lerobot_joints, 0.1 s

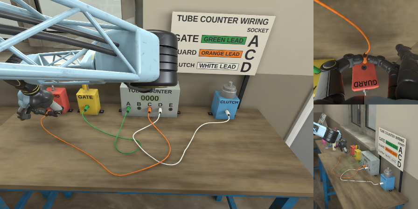R joints 2 109 70 111 -137 66 -9, 439 553 849, 22 37 -90, -66 74 14, 7, tips 0 -18 158, 30 92 178, 0 12 161, -30 92 178. Torso joints 738. Base. Camera 237 -231 1342, 65 53 -54, 65 -76 4
{"j1.pos": 1.8, "j2.pos": 108.9, "j3.pos": 70.4, "j4.pos": 110.6, "j5.pos": -137.5, "j6.pos": 66.1, "j7.pos": -9.1, "grip.pos": 5, "thumb_x.pos": 0.0, "thumb_y.pos": -18.1, "thumb_z.pos": 158.1, "index_x.pos": 30.3, "index_y.pos": 91.6, "index_z.pos": 177.5, "middle_x.pos": 0.0, "middle_y.pos": 12.2, "middle_z.pos": 160.9, "ring_x.pos": -30.3, "ring_y.pos": 91.7, "ring_z.pos": 177.5, "t1.pos": 737.6, "forward.pos": 0.0, "left.pos": 0.0, "turn_left.pos": 0.0}

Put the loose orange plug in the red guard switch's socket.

{"j1.pos": 1.1, "j2.pos": 108.5, "j3.pos": 70.8, "j4.pos": 109.1, "j5.pos": -136.7, "j6.pos": 65.3, "j7.pos": -9.9, "grip.pos": 0, "thumb_x.pos": 0.0, "thumb_y.pos": -8.2, "thumb_z.pos": 152.8, "index_x.pos": 30.3, "index_y.pos": 93.2, "index_z.pos": 176.5, "middle_x.pos": 0.0, "middle_y.pos": -3.4, "middle_z.pos": 151.7, "ring_x.pos": -30.3, "ring_y.pos": 93.5, "ring_z.pos": 176.7, "t1.pos": 737.6, "forward.pos": 0.1, "left.pos": 0.0, "turn_left.pos": 0.0}
